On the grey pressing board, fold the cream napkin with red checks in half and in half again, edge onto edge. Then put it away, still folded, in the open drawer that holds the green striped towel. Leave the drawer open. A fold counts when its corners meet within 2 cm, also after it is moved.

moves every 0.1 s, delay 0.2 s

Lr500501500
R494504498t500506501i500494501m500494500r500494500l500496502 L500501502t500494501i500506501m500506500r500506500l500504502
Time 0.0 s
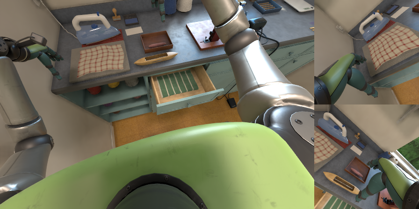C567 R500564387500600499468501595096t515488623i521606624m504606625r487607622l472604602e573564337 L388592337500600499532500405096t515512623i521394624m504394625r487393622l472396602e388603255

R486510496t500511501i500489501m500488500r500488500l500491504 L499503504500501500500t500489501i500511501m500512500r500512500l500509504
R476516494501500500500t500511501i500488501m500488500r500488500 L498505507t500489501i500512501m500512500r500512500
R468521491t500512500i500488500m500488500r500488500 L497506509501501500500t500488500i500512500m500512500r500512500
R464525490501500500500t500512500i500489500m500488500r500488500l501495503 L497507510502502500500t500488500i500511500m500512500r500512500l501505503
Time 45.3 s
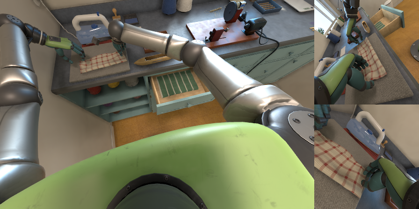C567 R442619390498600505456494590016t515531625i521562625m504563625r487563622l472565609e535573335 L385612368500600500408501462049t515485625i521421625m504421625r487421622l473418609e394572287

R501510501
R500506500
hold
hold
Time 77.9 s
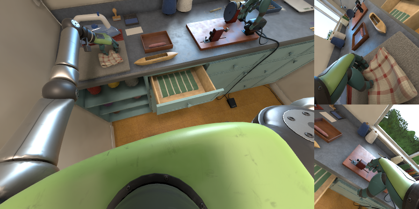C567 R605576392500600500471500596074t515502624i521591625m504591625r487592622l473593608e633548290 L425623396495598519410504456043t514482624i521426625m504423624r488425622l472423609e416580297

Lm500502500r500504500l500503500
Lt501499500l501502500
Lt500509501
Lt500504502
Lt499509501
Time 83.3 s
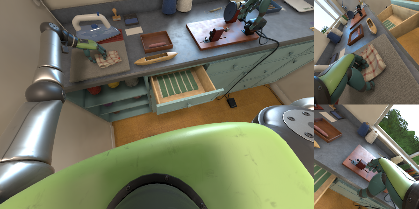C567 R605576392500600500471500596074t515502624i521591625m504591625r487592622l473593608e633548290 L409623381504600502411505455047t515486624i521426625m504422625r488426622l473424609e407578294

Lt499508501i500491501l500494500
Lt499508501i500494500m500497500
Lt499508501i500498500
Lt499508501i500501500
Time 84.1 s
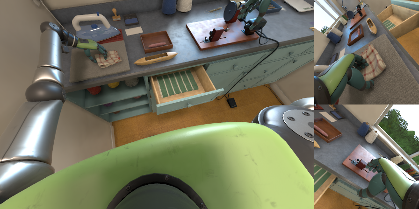C567 R605576392500600500471500596074t515502624i521591625m504591625r487592622l473593608e633548290 L409623381503600501411503455051t515486625i521420626m504419625r488420622l473418609e407578294

Lt500496500m500501500
hold
Lt500499500i500502500m500502500r500502500l500502500
L499505499500500499500t500495500i500505500m500505500r500505500l500505500
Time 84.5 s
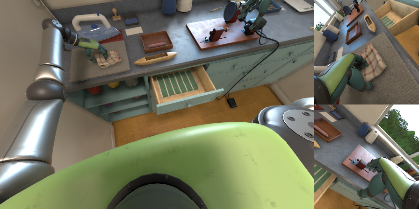C567 R605576392500600500471500596074t515502624i521591625m504591625r487592622l473593608e633548290 L409623382497600499411497455053t515489625i521420625m504420625r488420622l473418609e408577294

L500505500501500496500
L500505500501500496500t500495500i500505500m500505500r500506500l500505500
L501504500t500495500i500505500m500505500r500506500l500505500
L502504501t500495500i500505500m500505500r500506500l500505500
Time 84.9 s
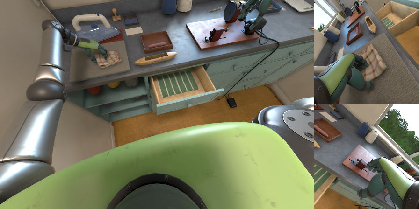C567 R605576392500600500471500596074t515502624i521591625m504591625r487592622l473593608e633548290 L410623382501600501410501456046t515484625i521423625m504423625r488424622l473422609e408577294

L503504501i500505500m500505500r500506500l500505500
L503504501t500494499i500505500m500505500r500506500l500505500
L503504501t500494499i500505500m500505500r500506500l500505500
L502504501t500494500i500505500m500505500r500506500l500505500
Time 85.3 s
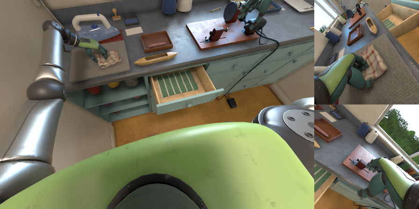C567 R605576392500600500471500596074t515502624i521591625m504591625r487592622l473593608e633548290 L411623382502600501410503456037t515481625i521428625m504428625r488432622l472429609e409577295

L502504501t500496500i500505500m500504500r500506500l500505500
L502504501t500496500i500505500m500504500r500506499l500505500
L502504501t500495500i500505500m500504500r500506499l500505500
L502504500t500495500i500505500m500504500r500506500l500505500
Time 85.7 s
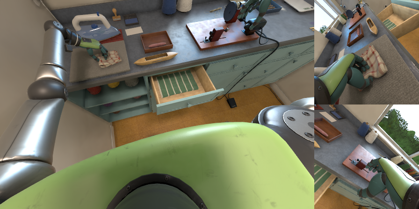C567 R605576392500600500471500596074t515502624i521591625m504591625r487592622l473593608e633548290 L412623383503600501410503456025t515475624i521434625m504434625r488439622l472435609e410577295

L502504500t500495500i500504500m500504500l500505500
L502504501t500495500i500505500m500504501r500505500l500505500
L502504501t500495500i500505500m500504501r500506500l500505500
L502504501t500495500i500504500m500504500l501505500
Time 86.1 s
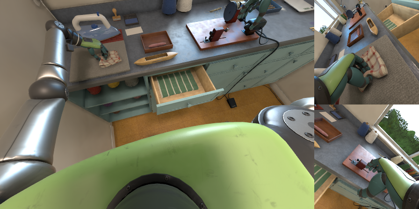C567 R605576392500600500471500596074t515502624i521591625m504591625r487592622l473593608e633548290 L414623384502600501410503456015t515469624i521439625m504440625r488446622l472442609e410577296

L502504500t500494500i500505500m500505500r500505500l501506500
L501504500t500494500i500505500m500505500l500506500
Lt500493499i500505500m500505500l500504500
Lt500497499i500506500m500505500
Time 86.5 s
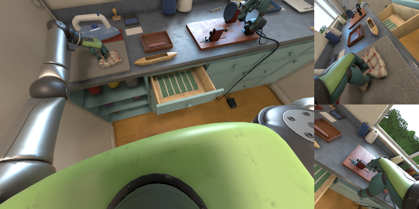C567 R605576392500600500471500596074t515502624i521591625m504591625r487592622l473593608e633548290 L415623384502600501410503456007t515466625i521444625m504444625r488451622l472447609e411577296

L500504499m500506500
L501497499500500499500t501497499i500502499m500506499
L501487500501500496500t501489497i500505498m500502498e494499497
L502475501503500494500t502483495i499507497m501502497
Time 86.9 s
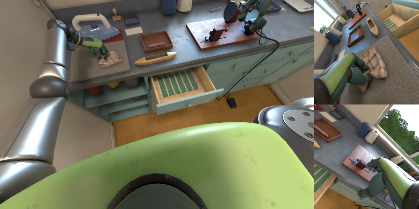C567 R605576392500600500471500596074t515502624i521591625m504591625r487592622l473593608e633548290 L415623385502600501410503456004t514467626i521447626m504448626r488453622l472451609e411576296

L503467502504500494500t502478493i499510496m501503497
L502465501504500492500
L501465500504500491500
L500466500504500491500
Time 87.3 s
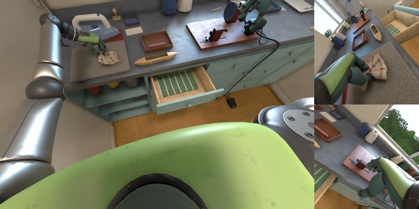C567 R605576392500600500471500596074t515502624i521591625m504591625r487592622l473593608e633548290 L416612385511599506411512456002t514464625i521447626m504448626r488453622l472451609e408575295

L500467500503500492500
L499470500503500494500
L499477499502500495500
L500488500501500497500
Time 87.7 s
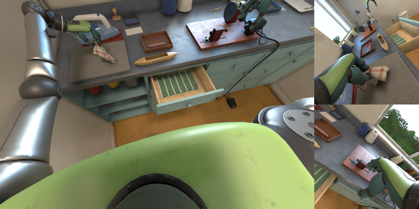C567 R605576392500600500471500596074t515502624i521591625m504591625r487592622l473593608e633548290 L417599385522597511413524457002t514464625i522447626m504447626r488453622l472451609e406574295

L500496500
hold
L500500500
hold
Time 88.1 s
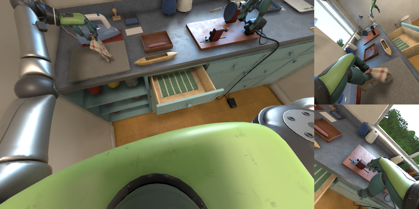C567 R605576392500600500471500596074t515502624i521591625m504591625r487592622l473593608e633548290 L417592385526596513414529457002t514464625i522447626m504447626r488453622l472451609e405572295

hold
hold
hold
hold
